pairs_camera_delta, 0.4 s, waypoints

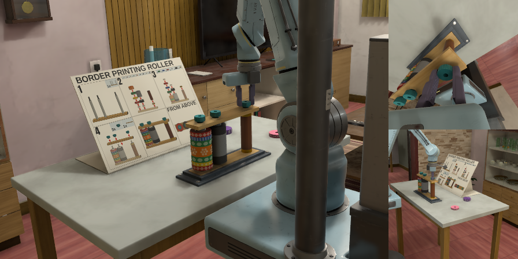R 165 -85 1304, 5 95 29, 96 -13 24, 27. Base. Camera 489, -5 -95 -30

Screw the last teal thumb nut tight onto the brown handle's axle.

position x=+0 y=+1 z=-4 rotation rx=+0.9 ry=+15.7 rz=+4.9 grip=-8 | base forward=+0 left=+0 turn_left=+0.0
